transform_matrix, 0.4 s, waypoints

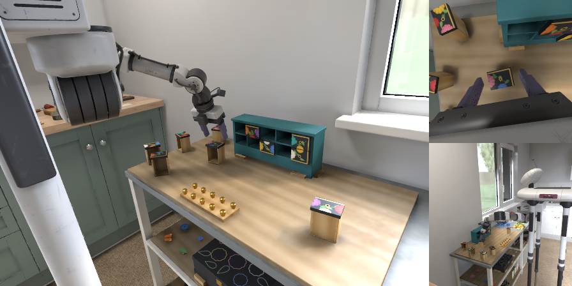R 680 137 128, 35 6 -93, 16 -99 0, 76. Base. Camera 99 -490 427, 63 69 -36, 71 -70 -8
matrix: 0.922 0.159 0.353 0.680 0.148 -0.987 0.057 0.137 0.357 0.000 -0.934 0.128; gripper: 0.076
base: 0.000 0.000 0.000

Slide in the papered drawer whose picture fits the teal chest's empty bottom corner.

matrix: 0.924 0.176 0.339 0.678 0.163 -0.984 0.065 0.140 0.345 -0.004 -0.939 0.085
